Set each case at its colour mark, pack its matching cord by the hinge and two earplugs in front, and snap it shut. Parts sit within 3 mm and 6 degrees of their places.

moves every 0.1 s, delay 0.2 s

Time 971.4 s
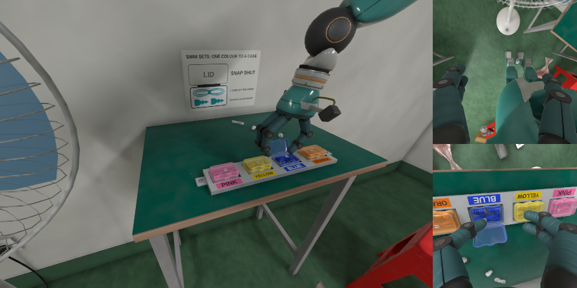C531 R536552328480598493407479469060t500461638i512538639m488538639e604448318 L443484225500600500571500571126t500575645i512426647m488426647e411412158 E455531

hold
hold
R500493500t500506495i500492492m500492492
R500486500500501500500t500513492i500488492m500489492
R501481501501508499500t500511493i500489494m500490494
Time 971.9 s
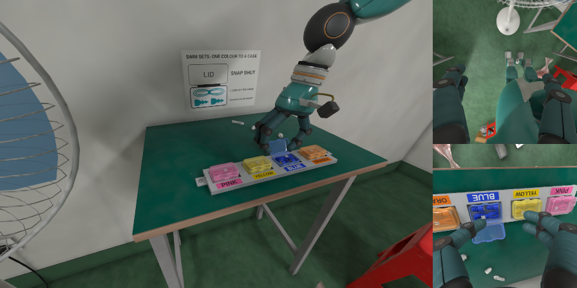C531 R536551329481598493407479469060t500461638i512537638m488537639e604448318 L443484225500600500571500571126t500575645i512426647m488426647e411412158 E455531

R502480502501517497500i500491498m500491498
R503486504501530494500m500494499
R504493505500540492500t500502499i500494499m500494499
R505497506499545491500t500503500i500495500m500495500
R505498507498546491500t500505500i500499500m500499500
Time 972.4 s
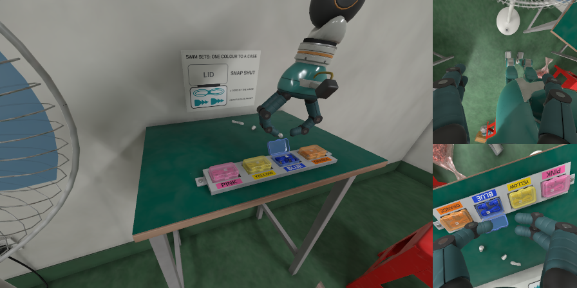C531 R537542330486599500401486500033t500473629i512522631m488523631e607445314 L443484225500600500571500571126t500575645i512426647m488426647e411412158 E455531

R505499507496546492500t500506499i500499499m500499499
R505501507495546493500t500502500i500499500m500499500
R506503507494546494500t500501499i500497499m500497499
R506505507493544495500t500505498i500494498m500494498
R505512505495531497500t500501500i500499500m500499500
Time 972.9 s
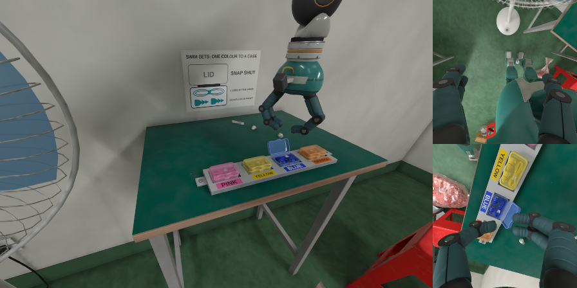C531 R540542334501600498434502575024t500479629i512519630m488519630e603447318 L443484225500600500571500571126t500575645i512426647m488426647e411412158 E455531

R502518502497517498500t500504499i500498499m500497499
R501513500499507499500t500499501i500503501m500502501
Rt500499501m500502501
R500500500
Ri500501501
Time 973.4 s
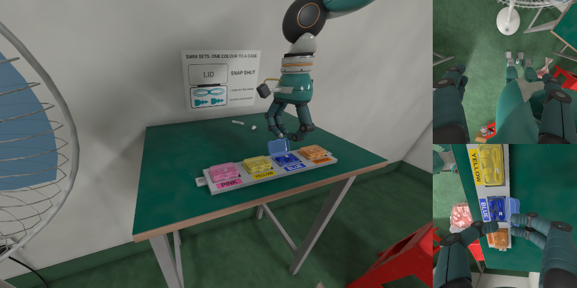C531 R542547335504599490470511595018t500481628i512517630m488516630e600450321 L443484225500600500571500571126t500575645i512426647m488426647e411412158 E455531

R499501502
R497503511
R494505519
R495510516e488504508
R497514508
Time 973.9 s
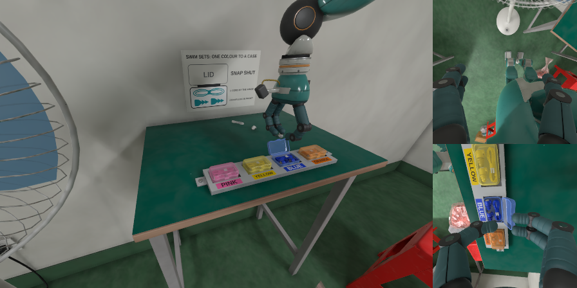C531 R541548338504599490469510595021t500480629i512519631m488518630e599450322 L443484225500600500571500571126t500575645i512426647m488426647e411412158 E455531

R499515502
R501516499
R501511498
R501508497
R501504495
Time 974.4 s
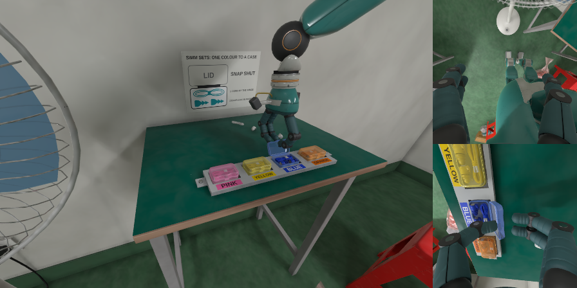C531 R540556341503599490469510595021t500480629i512519631m488518630e594454326 L443485225500600500571500571126t500575645i512426647m488426647e411412158 E455531

R501501495
R502500495
R502500496
R501499497
R501499497
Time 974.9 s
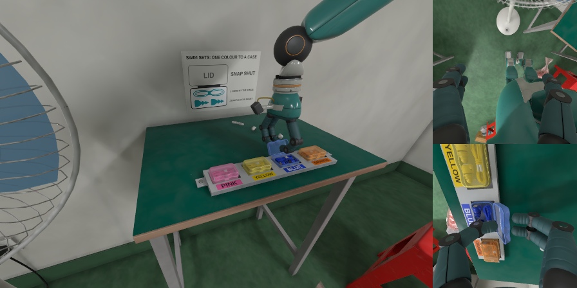C531 R541558339504599490469510595021t500480629i512519631m488518630e594454326 L443485225500600500571500571126t500575645i512426647m488426647e411412158 E455531

R501498497
R501496497
R501494496
R501494495
R502493492
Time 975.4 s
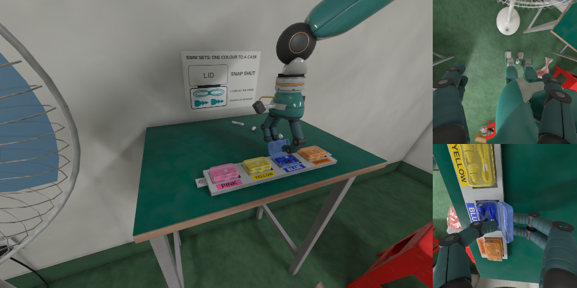C531 R541557337504599490469510595021t500480629i512519631m488518630e595453325 L443485225500600500571500571126t500575645i512426647m488426647e411412158 E455531

R503492490
R505493487
R505496484
R505499483
R505502485
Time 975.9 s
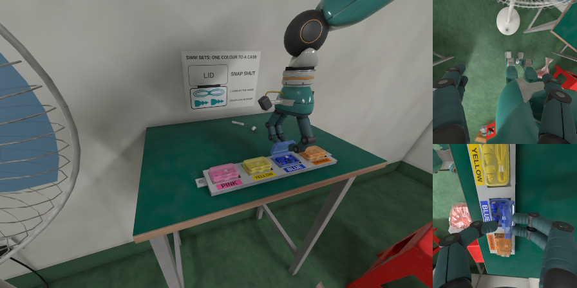C531 R543553332504599491469510595021t500480629i512519631m488518630e599451322 L443485225500600500571500571126t500575645i512426647m488426647e411412158 E455531

R505504488
R503505490
R502506493
R501505495
R501504498
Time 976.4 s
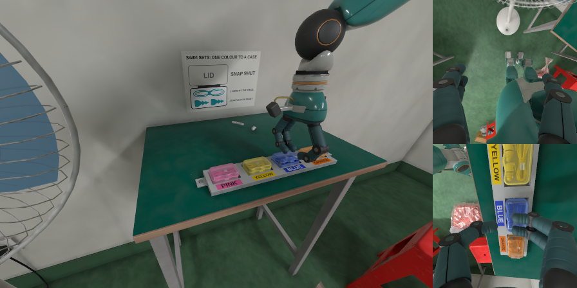C531 R545554325504599491469510595021t500480629i512519631m488518630e601450321 L443485225500600500571500571126t500575645i512426647m488426647e411412158 E455531

R500503499
R500502500
R500502500
R500502500
R500502500
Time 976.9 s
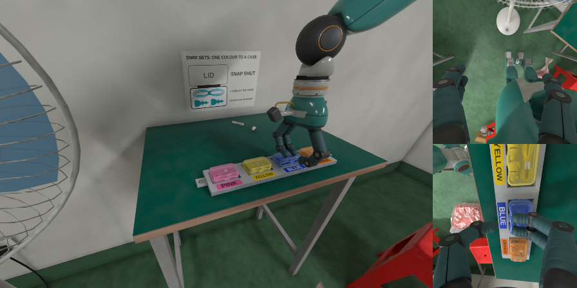C531 R545556324504599490469510595021t500480629i512519631m488518630e600451321 L443485225500600500571500571126t500575645i512426647m488426647e411412158 E455531

R500502500
R500503500
R500503500
R501504499i500501501m500501501
R501505499
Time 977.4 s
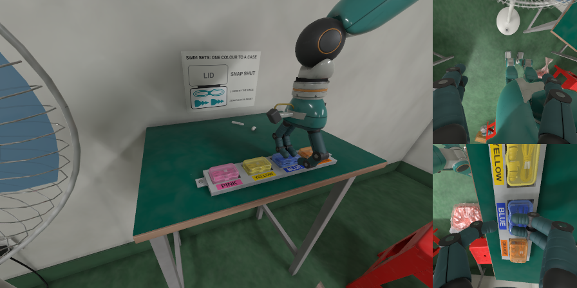C531 R545557324503600491469510595020t500480629i512518630m488518630e600452322 L443485225500600500571500571126t500575645i512426647m488426647e411412158 E455531

R501506499i500502502
R501507498499500500500m500502502
R501508498i500503503m500503503
hold
Ri500504504m500504504
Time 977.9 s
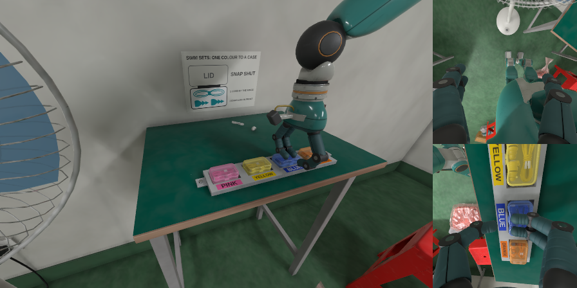C531 R545558324503600491469509595020t500480629i512517629m488517629e600452322 L443485225500600500571500571126t500575645i512426647m488426647e411412159 E455531

hold
Ri500505505
Rm500505505
R501505498
R501503497i500506505m500506505
R501502497i500506505m500506505
R501502497
R501501497i500504504
R501501498
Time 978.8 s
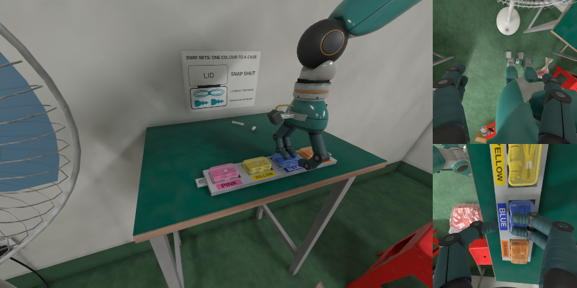C531 R545557324503600491469509595022t500480629i512519631m488519631e600452321 L443485225500600500571500571126t500575645i512426647m488426647e411412159 E455531

R501501498m500502502
R501500498i500501501m500501501
R501498498
R501497499i500499499m500499499
R500497500i500498498m500498498
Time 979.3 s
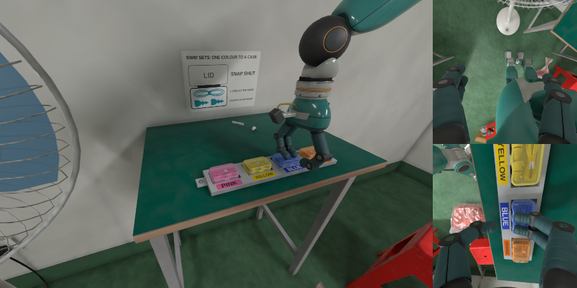C531 R546556323503600491469510595025t500480629i512522633m488522633e601451321 L443485225500600500571500571126t500575645i512426647m488426647e411412158 E455531

Ri500497497m500497497
hold
hold
R500493500t500491501i500509500m500509500
R500484501t500486502i500514501m500514501
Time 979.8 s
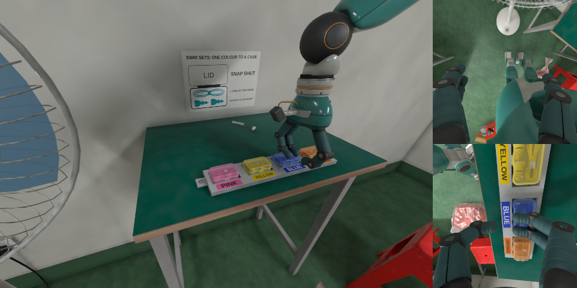C531 R546555322503599490469510595022t500480629i512519631m488519631e601451320 L443485225500600500571500571126t500575645i512426647m488426647e411412158 E455531

R502475504
R503467509i500507501m500507501
R505459514
R507454518
R507457520e514495483
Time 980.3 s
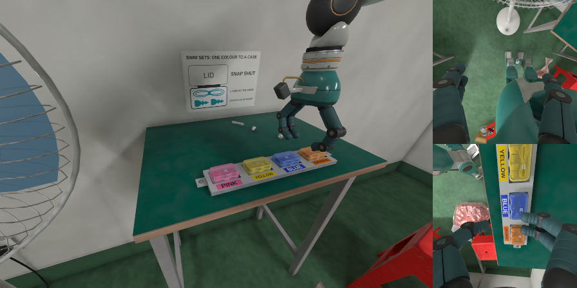C531 R546545324503599490469510595048t500467631i512532632m488532632e606446316 L443485225500600500571500571126t500575645i512426647m488426647e411412158 E455531

R506464518
R504479511
hold
hold
hold
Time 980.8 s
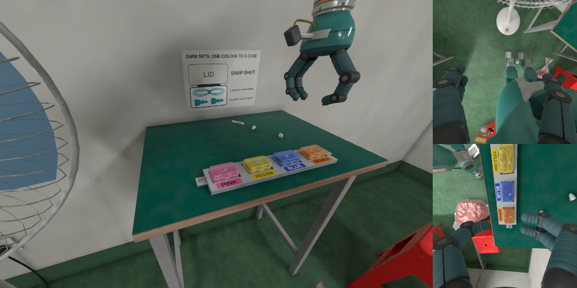C531 R550524333503599490469510594050t500466631i512533632m488533632e612443308 L443484225500600500571500571126t500575645i512426647m488426647e411412158 E455531

hold
hold
hold
R500501501
hold
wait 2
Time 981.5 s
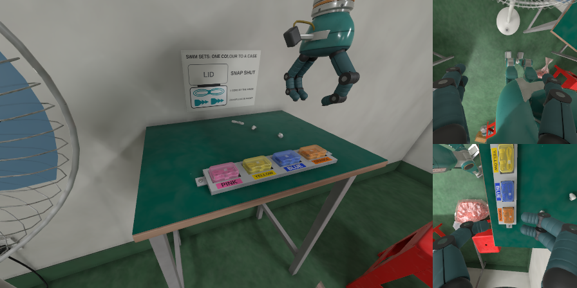C531 R550525333503599490469510594050t500466631i512533632m488533632e611443308 L443484225500600500571500571126t500575645i512426647m488426647e411412158 E455531

hold
hold
hold
hold
hold
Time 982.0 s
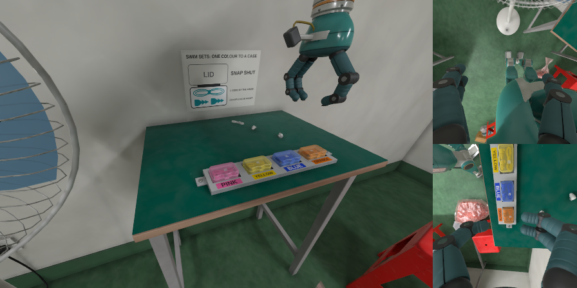C531 R550525333503599490469510594050t500466631i512533632m488533632e611443308 L443484225500600500571500571126t500575645i512426647m488426647e411412158 E455531

hold
hold
hold
hold
hold
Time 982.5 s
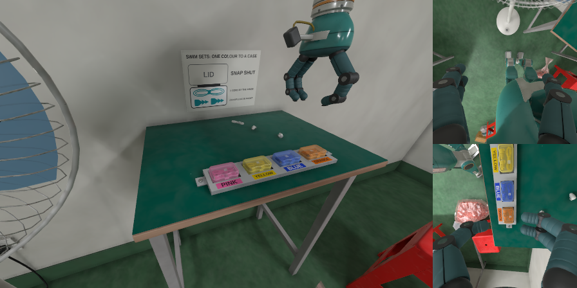C531 R550525333503599490469510594050t500466631i512533632m488533632e611443308 L443484225500600500571500571126t500575645i512426647m488426647e411412158 E455531

done
